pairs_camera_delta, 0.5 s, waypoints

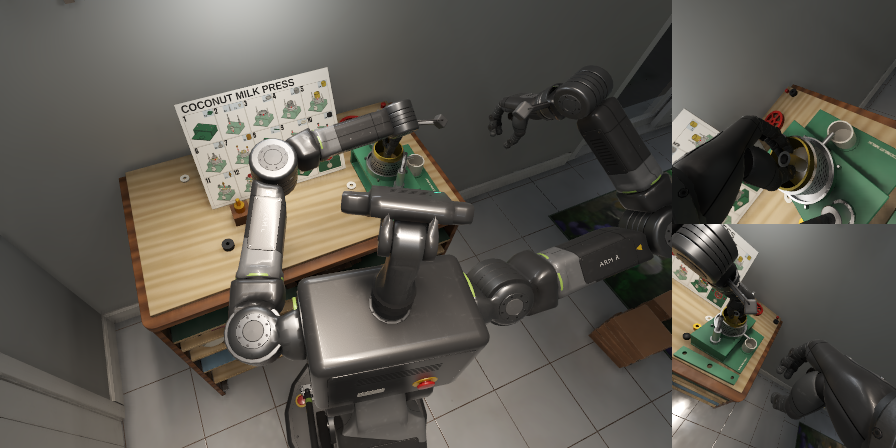R 379 -199 928, -1 56 83, -36 -78 52, 28, tips 15 25 124, 24 68 125, 7 68 125, -10 40 66, -22 40 59. L 147 -213 1124, -3 55 83, 5 83 -55, 15, tips 14 -31 125, 24 -60 125, 6 -62 125, -10 -43 56, -22 -42 51. Base. Camera 977, 1 -55 -83

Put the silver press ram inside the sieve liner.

R: position x=+0 y=+0 z=+0 rotation rx=+0.0 ry=+0.1 rz=+0.0 thumb thumb_x=+0 thumb_y=-1 thumb_z=+0 index index_x=+0 index_y=+0 index_z=+0 middle middle_x=+0 middle_y=+0 middle_z=+0 ring ring_x=+0 ring_y=+0 ring_z=+0 little little_x=+0 little_y=+0 little_z=+0 | L: position x=+0 y=-5 z=-8 grip=+16 thumb thumb_x=+0 thumb_y=+9 thumb_z=+0 index index_x=+0 index_y=-11 index_z=+0 middle middle_x=+0 middle_y=-10 middle_z=+0 ring ring_x=+0 ring_y=+1 ring_z=+2 little little_x=+0 little_y=+0 little_z=+0 | base forward=+0 left=+0 turn_left=+0.0
